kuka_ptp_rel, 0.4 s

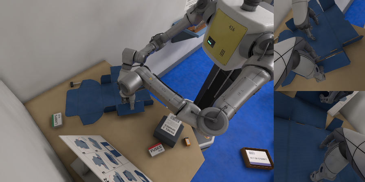R joints 32 25 -36 101 42 -71 -3, 630 -70 18, 0 1 -100, 60 80 1, 50, tips 11 6 134, 16 96 136, 7 47 80, -11 44 71. L joints 58 37 -53 94 75 -83 -23, 645 116 98, -4 34 -94, -10 94 34, 0, tips 18 -41 122, 20 -56 121, 7 -49 67, -11 -46 60. Torso joints 762. Base. Camera 776 581 814, -21 -60 -77, -96 28 4

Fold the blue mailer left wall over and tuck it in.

R: PTP_REL {A1 -0.02, A2 0.00, A3 -0.01, A4 0.08, A5 -0.05, A6 -0.03, A7 0.04}
R: GRIP(34.7)
R: SET_thumb({thumb_x 0.1, thumb_y -1.0, thumb_z -0.4})
R: SET_index({index_x -0.2, index_y 0.4, index_z -1.1})
L: PTP_REL {A1 3.63, A2 -3.71, A3 -0.11, A4 -0.15, A5 0.17, A6 -2.16, A7 4.51}
L: SET_thumb({thumb_x 0.2, thumb_y -1.3, thumb_z 0.6})
L: SET_index({index_x 1.5, index_y 2.3, index_z -1.0})
